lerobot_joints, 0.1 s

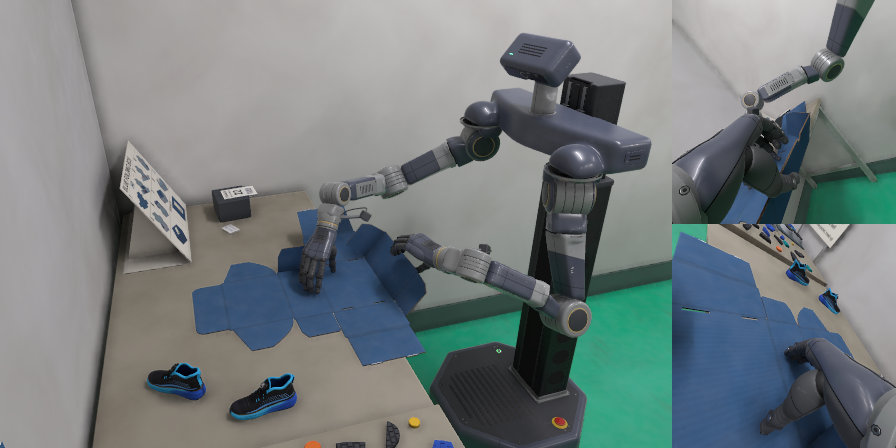R joints 17 65 -60 61 65 -63 -18, 633 -24 -4, 2 3 -100, 64 77 4, 96, tips 15 -12 123, 21 106 124, 4 106 125, -13 107 121, -28 104 102. L joints 66 20 -64 113 82 -73 -53, 421 54 62, 25 -58 -78, -28 73 -63, 46, tips 15 -16 124, 21 -78 125, 4 -78 125, -12 -78 122, -27 -80 109. Torso joints 470. Base. Camera 943 1203 816, -24 -86 -46, -96 28 -2
{"right_j1.pos": 16.5, "right_j2.pos": 64.6, "right_j3.pos": -59.9, "right_j4.pos": 60.8, "right_j5.pos": 64.5, "right_j6.pos": -63.3, "right_j7.pos": -18.1, "right_grip.pos": 100, "right_thumb_x.pos": 14.9, "right_thumb_y.pos": -12.1, "right_thumb_z.pos": 123.0, "right_index_x.pos": 21.1, "right_index_y.pos": 105.5, "right_index_z.pos": 124.1, "right_middle_x.pos": 4.0, "right_middle_y.pos": 106.1, "right_middle_z.pos": 125.4, "right_ring_x.pos": -12.5, "right_ring_y.pos": 106.6, "right_ring_z.pos": 121.4, "right_little_x.pos": -28.1, "right_little_y.pos": 104.0, "right_little_z.pos": 102.4, "left_j1.pos": 65.7, "left_j2.pos": 19.9, "left_j3.pos": -64.1, "left_j4.pos": 113.0, "left_j5.pos": 82.4, "left_j6.pos": -72.6, "left_j7.pos": -53.0, "left_grip.pos": 48, "left_thumb_x.pos": 14.9, "left_thumb_y.pos": -16.3, "left_thumb_z.pos": 124.2, "left_index_x.pos": 20.9, "left_index_y.pos": -77.7, "left_index_z.pos": 125.4, "left_middle_x.pos": 4.0, "left_middle_y.pos": -77.8, "left_middle_z.pos": 125.1, "left_ring_x.pos": -12.4, "left_ring_y.pos": -78.0, "left_ring_z.pos": 121.7, "left_little_x.pos": -27.3, "left_little_y.pos": -80.1, "left_little_z.pos": 109.0, "t1.pos": 470.3, "forward.pos": 0.0, "left.pos": 0.0, "turn_left.pos": 0.0}

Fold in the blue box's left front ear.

{"right_j1.pos": 16.7, "right_j2.pos": 63.4, "right_j3.pos": -60.1, "right_j4.pos": 60.4, "right_j5.pos": 64.1, "right_j6.pos": -62.1, "right_j7.pos": -19.0, "right_grip.pos": 100, "right_thumb_x.pos": 15.0, "right_thumb_y.pos": -11.5, "right_thumb_z.pos": 123.2, "right_index_x.pos": 21.1, "right_index_y.pos": 105.7, "right_index_z.pos": 124.0, "right_middle_x.pos": 4.0, "right_middle_y.pos": 106.2, "right_middle_z.pos": 125.3, "right_ring_x.pos": -12.5, "right_ring_y.pos": 106.4, "right_ring_z.pos": 121.1, "right_little_x.pos": -27.9, "right_little_y.pos": 103.6, "right_little_z.pos": 102.7, "left_j1.pos": 65.5, "left_j2.pos": 20.1, "left_j3.pos": -64.1, "left_j4.pos": 112.8, "left_j5.pos": 82.4, "left_j6.pos": -72.5, "left_j7.pos": -53.1, "left_grip.pos": 49, "left_thumb_x.pos": 15.0, "left_thumb_y.pos": -16.6, "left_thumb_z.pos": 124.2, "left_index_x.pos": 20.9, "left_index_y.pos": -77.3, "left_index_z.pos": 125.5, "left_middle_x.pos": 4.0, "left_middle_y.pos": -77.3, "left_middle_z.pos": 125.1, "left_ring_x.pos": -12.4, "left_ring_y.pos": -77.8, "left_ring_z.pos": 121.6, "left_little_x.pos": -27.2, "left_little_y.pos": -80.1, "left_little_z.pos": 109.1, "t1.pos": 470.2, "forward.pos": 0.0, "left.pos": 0.0, "turn_left.pos": 0.0}
